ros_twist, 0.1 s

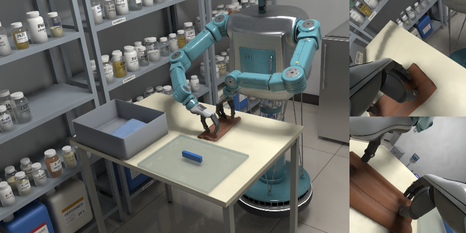R 511 -33 32, 0 23 -97, 1 97 23, 30, tips 16 26 124, 21 69 125, 4 71 125. L 358 -40 33, 0 23 -97, 1 97 23, 32, tips 15 -24 124, 21 -71 125, 4 -71 125. Base. Camera 1858 994 953, -66 -61 -44, -63 76 -12

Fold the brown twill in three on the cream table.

right_twist: {linear: {x: -0.009, y: -0.034, z: 0.004}, angular: {x: -0.20, y: 0.03, z: -0.01}}
right_gripper: {position: 0.024}
right_thumb: {thumb_x: 0.009, thumb_y: 0.064, thumb_z: -0.019}
right_index: {index_x: 0.000, index_y: -0.042, index_z: -0.012}
right_middle: {middle_x: 0.000, middle_y: 0.000, middle_z: 0.000}
left_twist: {linear: {x: 0.005, y: -0.033, z: 0.003}, angular: {x: -0.20, y: 0.04, z: 0.00}}
left_gripper: {position: 0.025}
left_thumb: {thumb_x: -0.009, thumb_y: 0.042, thumb_z: 0.019}
left_index: {index_x: 0.001, index_y: -0.018, index_z: 0.010}
left_middle: {middle_x: 0.000, middle_y: 0.004, middle_z: 0.011}
cmd_vel: {linear: {x: 0.000, y: 0.000}, angular: {z: 0.00}}
